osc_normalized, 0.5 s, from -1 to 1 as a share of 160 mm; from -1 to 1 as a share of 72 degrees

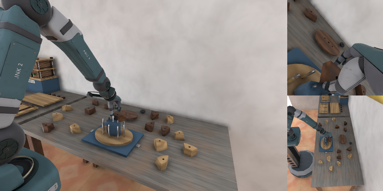R 562 -21 128, 1 -6 -100, 100 1 1, 29, tips 15 16 124, 15 76 125, 6 45 62. Base. Camera -87 -432 514, 88 34 -34, 37 -93 3

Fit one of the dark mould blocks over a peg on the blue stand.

[0.002, 0.002, -0.034, 0.000, 0.000, 0.000, 0.71, 0.000, 0.000, 0.000, 0.000, 0.000, 0.000, 0.000, 0.000, 0.000, 0.000, 0.000, 0.000]
